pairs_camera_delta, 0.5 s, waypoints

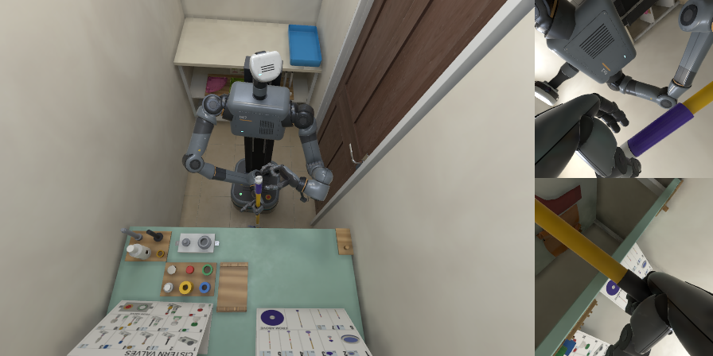R -89 202 1207, -54 76 -36, 84 51 -18, 33, tips 17 -10 123, 24 40 66, 6 39 66, -13 36 60. L -8 6 938, -96 20 -18, 25 88 -40, 52, tips 17 -12 124, 27 -81 125, 6 -81 125, -13 -40 67. Base. Camera 2051, 6 -44 -90

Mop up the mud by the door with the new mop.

R: position x=+0 y=+0 z=+0 rotation rx=-0.1 ry=+0.1 rz=+0.4 grip=+3 thumb thumb_x=+0 thumb_y=+0 thumb_z=+0 index index_x=+0 index_y=+2 index_z=-3 middle middle_x=+0 middle_y=+3 middle_z=-4 ring ring_x=+0 ring_y=+2 ring_z=-2 | L: position x=+46 y=-15 z=-4 rotation rx=-0.3 ry=+0.9 rz=-0.3 grip=+1 thumb thumb_x=+0 thumb_y=+0 thumb_z=+0 index index_x=+0 index_y=+0 index_z=+0 middle middle_x=+0 middle_y=-1 middle_z=+0 ring ring_x=+0 ring_y=+0 ring_z=+0 | base forward=+0 left=+0 turn_left=+0.0
